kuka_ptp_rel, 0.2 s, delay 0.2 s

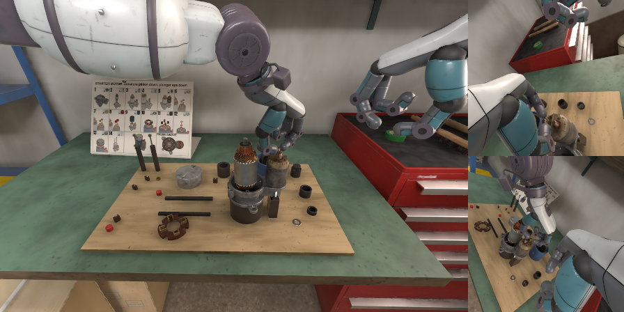R joints 4 110 58 127 106 -65 23, 571 -239 297, 0 0 -100, 84 54 0, 7, tips 24 39 134, 26 78 136, 9 54 93. L joints 153 30 -105 109 96 -52 29, 677 -88 196, 0 6 -100, -61 79 5, 4, tips 24 -41 133, 27 -76 135, 9 -55 92. Torso joints 324. Base. Camera 257 2 436, 86 2 -52, 2 -100 0

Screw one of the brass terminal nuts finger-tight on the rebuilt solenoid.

R: PTP_REL {A1 -0.02, A2 0.05, A3 0.00, A4 -0.02, A5 0.00, A6 0.02, A7 0.02}
L: PTP_REL {A1 -2.96, A2 0.70, A3 2.78, A4 -1.99, A5 4.88, A6 -0.55, A7 -12.12}
L: GRIP(0.0)
L: SET_thumb({thumb_x 0.0, thumb_y -2.1, thumb_z 0.0})
L: SET_index({index_x 0.0, index_y 2.5, index_z -0.7})
